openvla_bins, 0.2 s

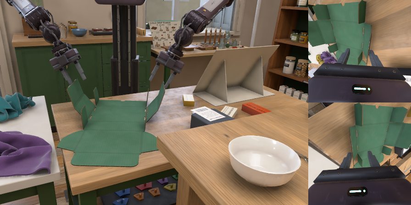R -324 -94 1088, 43 87 22, 90 -42 -10, 50. L 19 -86 1091, -48 85 22, 88 46 12, 60. Base. Camera 484, 3 -92 -38

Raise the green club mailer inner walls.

109 129 131 128 101 150 138 147 130 131 134 136 101 140 128 128 128
